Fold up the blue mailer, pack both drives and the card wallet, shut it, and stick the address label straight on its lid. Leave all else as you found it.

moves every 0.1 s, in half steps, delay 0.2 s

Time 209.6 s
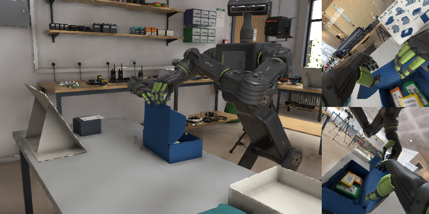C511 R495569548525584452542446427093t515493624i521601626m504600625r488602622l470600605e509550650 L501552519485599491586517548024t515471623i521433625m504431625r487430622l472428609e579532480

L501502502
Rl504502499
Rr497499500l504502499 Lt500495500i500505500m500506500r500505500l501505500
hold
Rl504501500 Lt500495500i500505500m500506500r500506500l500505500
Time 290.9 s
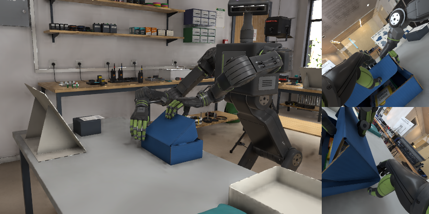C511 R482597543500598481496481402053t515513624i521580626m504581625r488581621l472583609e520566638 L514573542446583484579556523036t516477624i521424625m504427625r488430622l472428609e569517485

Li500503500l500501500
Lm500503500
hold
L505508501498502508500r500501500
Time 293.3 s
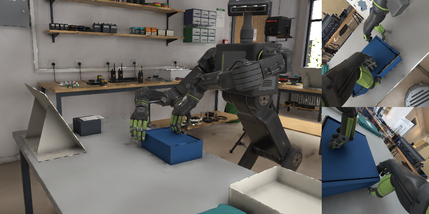C511 R482597543500598481496481402053t515513624i521580626m504581625r488581621l472583609e520566638 L524586543510599504593490535032t516475623i521427625m504428625r488431622l472429609e574521480

hold
R490470510 L504488491498510508500t499501501i500502500m500502500r500503500l500503500
R477440520 L507472480496518514500t499498501i500504500m500505500r500506500l500505500
R473426522 L508464474496520516500t499498501l500505500
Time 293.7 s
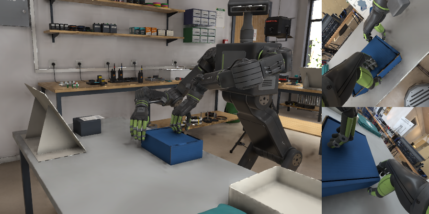C511 R482597543500598481496481402053t515513624i521580626m504581625r488581621l472583609e520566638 L524586542510599504594490534032t516475623i521428625m504429625r488431622l472429609e574520480

R474432519500498500500 L508464477496520516500t500497500i500504500m500505500r500506500l501506500
R484458512 L507464475496520516500t500496500i500504500m500505500r500506500l501506500
R496486505500500500500 L506466478496520516500t500496500m500505500r500506500l500506500
L504478486499512510500i500504500m500505500r500506500l500506500
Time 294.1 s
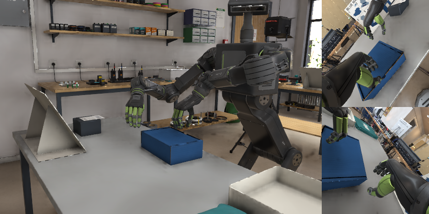C511 R476582548499598481497481402053t515513624i521580626m504581625r488581621l472583609e515560640 L525578537497600500598503519025t515473624i521432625m504434625r488438622l472436609e582516474

Lt500496500i500504500m500505500r500506500l500506500
R501498502 Lt500496500i500504500m500505500r500506499l500506500
Lt500496500i500504500m500505500
Lt500496500i500504500m500505500
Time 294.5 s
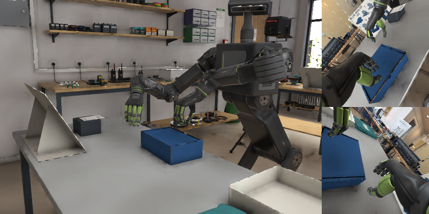C511 R476582548499598481497481402053t515513624i521580626m504581625r488581621l472583609e514560640 L525575534492600499599509512014t515469624i521437625m504441625r488446622l472444610e588514470

L503498501t500496500i500504500m500505500r500501500
Lt500496500i500504500m500505500
Lt500496500i500504500
Ri500501500 Lt500496500i500504500
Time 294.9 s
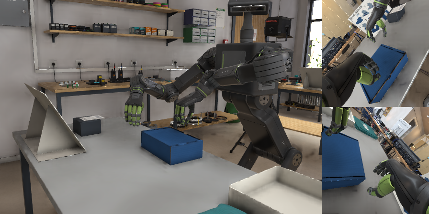C511 R476582548500598481497481402053t515513624i521580626m504581625r488581621l472583609e514560640 L525575534492600499599508512004t515464624i521442625m504447626r488449621l472447609e588514470

Rt500496501i499506501m500491496r500496499l500499500 Lt500496500i500505500
Rt500487501i497515501m500477484r500482492l502487499
Rt500480500i495521499m501468466r501462470l505464487 Lt500496499i500502499m500501499
Rt500480498i495518497m502474456r502465453l506457465 Lt500496498i500502499
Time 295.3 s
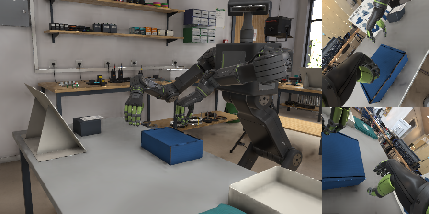C511 R476582548500598481497481402055t515510625i520584627m504575623r488578621l473582609e514560640 L525575534492600499599508512000t515460624i521447626m504450625r488449621l472447609e588514470

Rm502487471r502480460l504473453
Rr501496479l501491468
Rm500499494r501500494l500502487
Rr500501495l501501496
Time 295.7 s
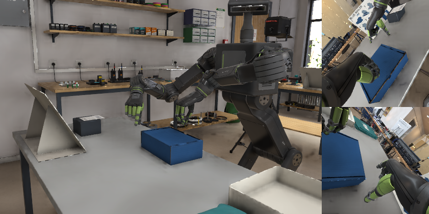C511 R476582548500598481497481402070t515489623i515604624m506544579r490539573l479537568e514560640 L525575534492600499599508512000t515458624i521447625m504450625r488449621l472447609e588514470

hold
Rr500500498
Rr500500499l500500499
R500498504498504504500t500513501i500492501r500500499 L502498499
R495498519494512513500t500517501i500488501 L501498490498504501500
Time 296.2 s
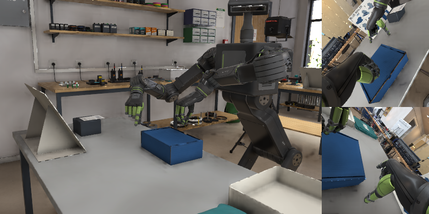C511 R476582548500598481497481402071t515488623i515604624m506543574r490540567l479539560e514560640 L525575534492600499599508512000t515458623i521447625m504450625r488449621l472447609e588514470

R491496533490520519500t500515501i500489501 L499496482499506503500e521486488
R489496536490524522500t500513500i500494499 L497494479501506502500e522484490
R489496536487526521500t500514500i500492499 L497494479500504500500e520492491
R487498537484528516500t500513500i500491499 L499498478500504500500
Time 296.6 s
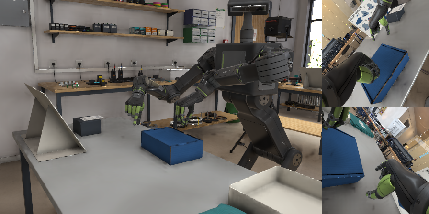C511 R474582551490597478490477403049t515503624i515592626m506543574r490540566l479539560e517562646 L525575532491600499599509509000t515458623i521447625m504450625r488449621l472447609e590513468

R485498538482528513500t500511500i500490500 L496496477500506500500
R483498539479528512500t500509500i500488500 L497496479500506500500
R483500539479528512500t500508500i500488500 L497496479500504500500
R483500539478526510500t500499500i500491500 L499496478500504500500
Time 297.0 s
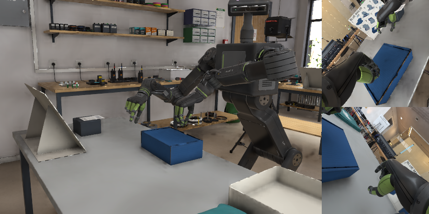C511 R471581559472592471474464410029t515518624i515582625m506543574r490540566l479539560e526568656 L524574527491600499599509505000t515458623i521447625m504450625r488449621l472447609e595511466

R483500539477526508500t501511497i501487497m500500499r500500498l500500499 L499496478500506500500
R483502539477526508500t500503500i500496500m500500501r500501500l500501500 L497496479500506500500
R483502539477526508500t501515496i502486496m500500499r500500499l500500499 L497496479501506502500
R482502540477526508500t499496501i499504501m500501500 L497494479501504502500
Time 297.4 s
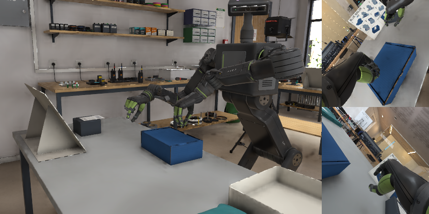C511 R466581567459583463461447425016t515525624i515568625m506543574r490540566l479539560e538575661 L523574522491600499600509502000t515458623i521447625m504450625r488449621l472447609e600510464

R480504541475524509500t500506499i500494499 L497494479500504500500
R478506542475524509500t499493502i498507502m500500501r500500501l500500501 L497496479500506500500
R477506543475524509500t500496501i499504501 L497496479500506500500
R478506545475524512500 L498496480500506500500
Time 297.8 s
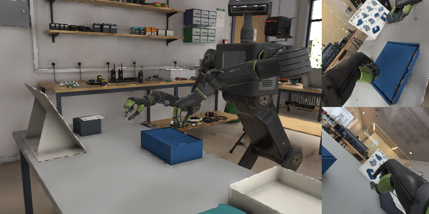C511 R461581575446573458452432444008t515531623i516563624m506544573r490540565l479539559e551581660 L522573517491600500600509498000t515458623i521447625m504450625r488449621l472447609e604509463

R475508549476522514500 L497496479500504500500
R470510556478520517500 L497496479500504500500
R462512563478518522500 L497496479500506500500e509490499
R455514570482514524500e480488525 L498496480500506500500e511488498
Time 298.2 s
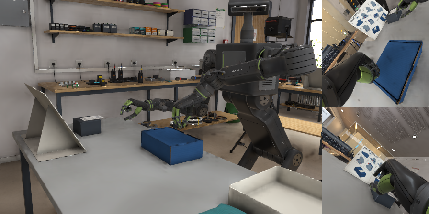C511 R455582585433559456451419466013t515527624i515567625m506544574r490540566l478539560e561585656 L521573512491600501599509494000t515458623i521447625m504450625r488449621l472447609e607508462

R447516576486506524500e456470544 L498496480500504500500e511490498
R440516580494498522500e431454560 L497494479498504501500
R439522579499488514500e417446564 L497498479500506500500
R437518580500480504500 L497496479500506500500
